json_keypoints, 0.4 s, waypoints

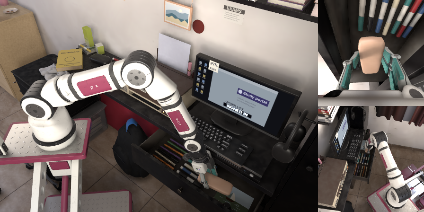R 133 -633 721, -12 -34 -93, 83 -56 10, 58. Camera -439 -360 1675, 74 -7 -67, -9 -100 1
{"arm": {"points": [147.5, -592.1, 833.1, 100.8, -611.5, 717.6, 165.1, -654.7, 725.1]}}

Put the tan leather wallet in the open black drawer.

{"arm": {"points": [136.6, -624.3, 777.4, 93.8, -647.1, 662.5, 150.2, -684.8, 669.2]}}
